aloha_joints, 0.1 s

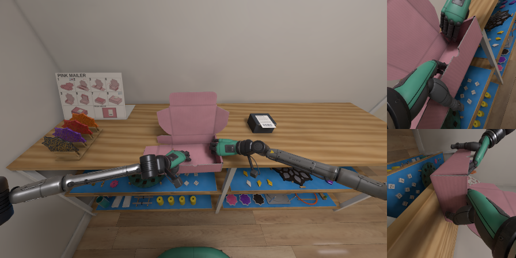R joints 55 53 -78 93 -70 18 71, 545 -122 28, 71 15 -69, -15 99 6, 6, tips 20 42 124, 21 65 124, 4 63 125, -12 63 122, -27 65 109. L joints 56 49 -86 113 22 -42 49, 445 58 7, 13 -7 -99, -80 58 -15, 96, tips 15 12 123, 21 -106 124, 4 -108 125, -13 -107 122, -28 -104 102. Torso joints 284. Base. Head 0 37. Camera 117 2 547, 75 0 -66, 0 -100 0
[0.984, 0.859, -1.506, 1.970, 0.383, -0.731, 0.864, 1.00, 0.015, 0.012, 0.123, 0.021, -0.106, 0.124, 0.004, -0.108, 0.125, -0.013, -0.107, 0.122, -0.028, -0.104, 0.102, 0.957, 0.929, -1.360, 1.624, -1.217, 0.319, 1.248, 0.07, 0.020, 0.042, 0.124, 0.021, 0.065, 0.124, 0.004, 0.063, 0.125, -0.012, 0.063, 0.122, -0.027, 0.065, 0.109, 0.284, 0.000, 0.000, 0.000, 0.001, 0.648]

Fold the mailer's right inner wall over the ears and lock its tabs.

[0.985, 0.862, -1.504, 1.977, 0.386, -0.736, 0.862, 1.00, 0.015, 0.012, 0.123, 0.021, -0.106, 0.124, 0.004, -0.101, 0.127, -0.013, -0.107, 0.121, -0.028, -0.104, 0.102, 0.941, 0.932, -1.342, 1.633, -1.218, 0.314, 1.251, 0.00, 0.016, 0.051, 0.121, 0.021, 0.065, 0.125, 0.004, 0.060, 0.124, -0.012, 0.061, 0.121, -0.026, 0.064, 0.109, 0.283, 0.000, 0.000, -0.001, 0.002, 0.649]
